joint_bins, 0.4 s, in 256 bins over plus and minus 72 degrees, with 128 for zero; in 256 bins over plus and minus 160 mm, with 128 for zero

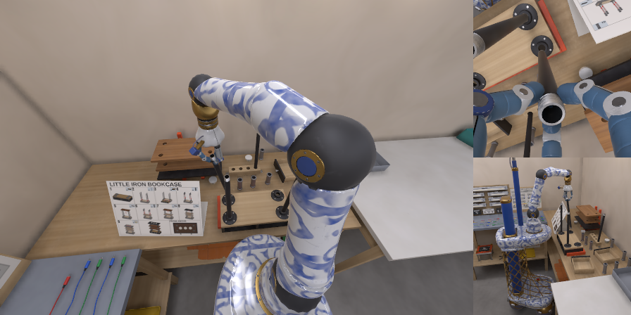R joints 5 11 37 92 -6 79 0, 429 189 1190, 0 1 -100, 84 54 0, 14, tips 0 -17 145, 12 7 144, -13 7 145. Torso joints 583. Base. Head -6 46. Camera 21 143 1609, 69 -7 -72, -10 -100 0

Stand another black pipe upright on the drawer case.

128 128 128 130 128 126 128 47 128 128 128 128 128 128 128 128 128 128 128 128 128 128 128
